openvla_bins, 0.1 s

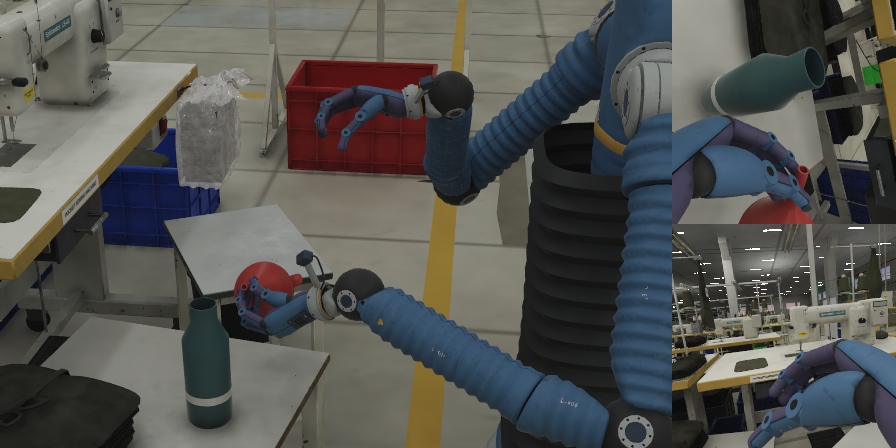R -4 -163 1910, -69 68 -26, -71 -57 41, 40, tips 15 13 145, 22 67 141, 6 69 142, -10 72 137. L -150 114 1841, -57 -36 74, 58 -81 5, 12, tips 15 -30 145, 24 -57 143, 6 -57 143, -10 -51 137. Camera 1578, 0 -91 -41

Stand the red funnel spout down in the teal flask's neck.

129 133 121 129 128 131 89 128 128 128 128 128 128 128 128 128 128 128 128 128 126 124 142 130 124 0 128 128 128 128 128 128 128 128 128 128 128 128
